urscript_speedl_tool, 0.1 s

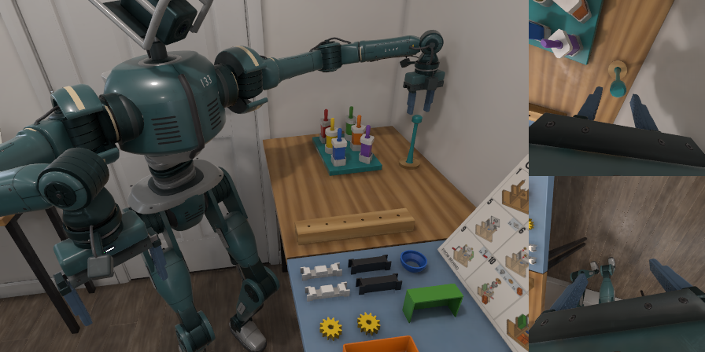R -245 415 349, 0 100 0, -77 0 -64, 110. L 475 446 1065, -1 100 1, 97 0 23, 50. Base. Camera 660, -4 53 85, 100 7 0

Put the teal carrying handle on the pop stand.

speedl(in_tool([0.000, 0.000, 0.000, 0.00, 0.00, 0.00]), a=5) # right
rq_move(0) # right
speedl(in_tool([-0.001, 0.005, 0.099, 0.00, 0.00, 0.00]), a=5) # left
rq_move(139) # left
set_base([0.000, 0.000, 0.00])
